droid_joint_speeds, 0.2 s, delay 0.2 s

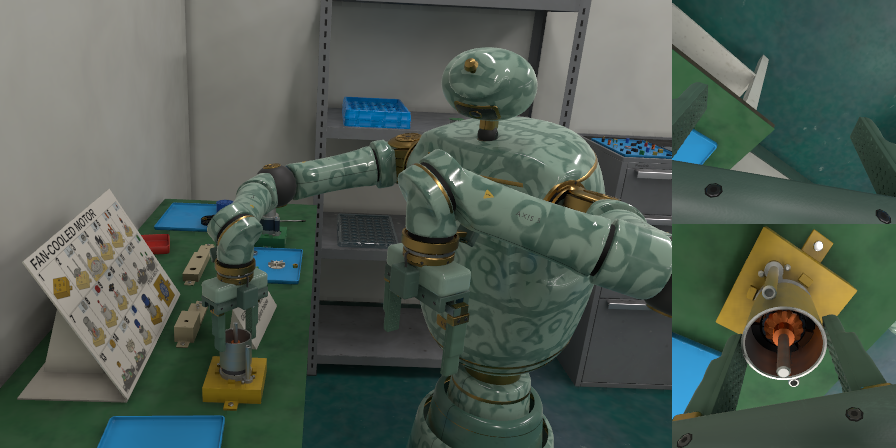R joints 92 19 -83 77 -137 112 96, 582 -93 104, 0 -1 -100, -97 -25 0, 58. L joints 117 58 -86 108 148 -129 98, 480 287 269, 0 0 -100, 0 100 0, 110. Torso joints 233. Base. Camera 946 814 672, -50 -80 -33, -86 51 5

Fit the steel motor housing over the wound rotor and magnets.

[-0.04, -0.01, 0.00, -0.02, -0.02, -0.04, 0.02, 0.53, 0.00, 0.00, 0.00, 0.00, 0.00, 0.00, 0.00, 0.00, 0.000, 0.000, 0.000, 0.00]
